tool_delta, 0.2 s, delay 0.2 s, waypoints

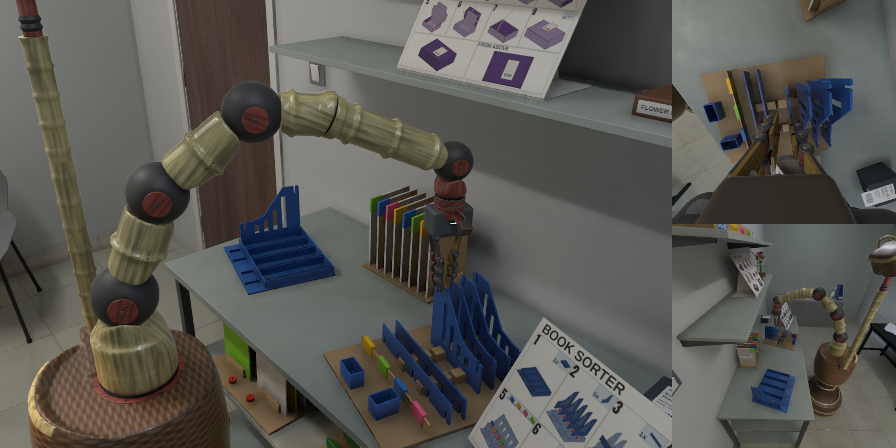R 232 692 1138, 1 100 1, 96 -1 28, 15. Base. Camera 917, 0 44 90, 100 1 0

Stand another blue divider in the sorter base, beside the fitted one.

R456522510500499488500 B500500500
